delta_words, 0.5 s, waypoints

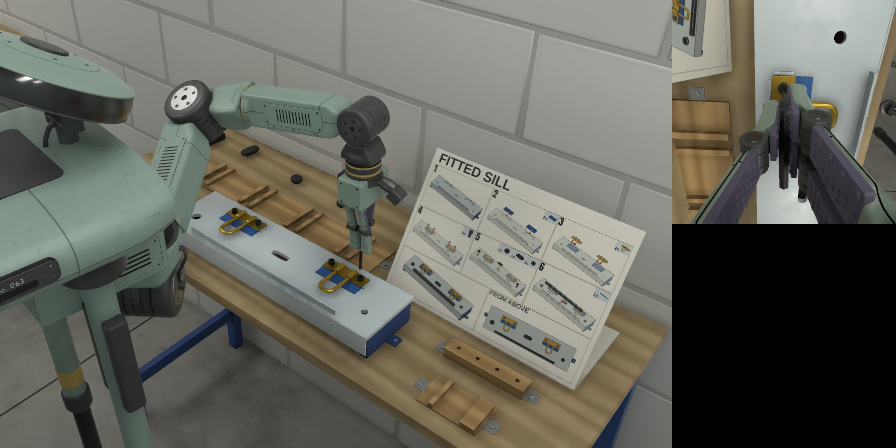R 55 812 1073, 3 100 -2, -61 0 -79, 5. Base. Camera 976, 0 59 81, 100 -1 0

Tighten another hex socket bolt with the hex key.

R up 6 away 5 ccw 65 close 5 B500500500
